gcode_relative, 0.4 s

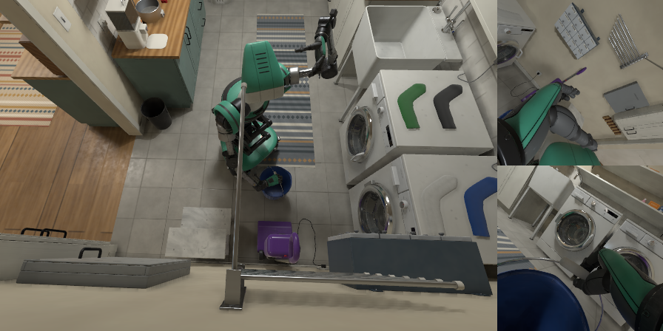R 469 -79 372, 19 58 -79, 25 75 61, 1, tips 15 41 125, 21 56 125, 4 56 125, -12 52 122, -28 54 109. L 319 93 1337, -21 -97 -12, -94 16 30, 96, tips 15 12 123, 21 -106 124, 4 -106 125, -13 -107 122, -28 -104 102. Camera 737 -615 2107, -28 23 -93, 68 73 -2

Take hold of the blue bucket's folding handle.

T1 G91 G1 X0.9 Y-0.1 Z12.7 A0.0 B0.0 C0.0 S0.0
T1 M100 (thumb) 0.9 6.0 -2.4
T1 M100 (index) 0.2 -2.4 -1.1
T1 M100 (middle) 0.0 0.1 -0.9
T1 M100 (ring) 0.0 -2.6 0.1
T1 M100 (little) -0.2 -2.2 0.0
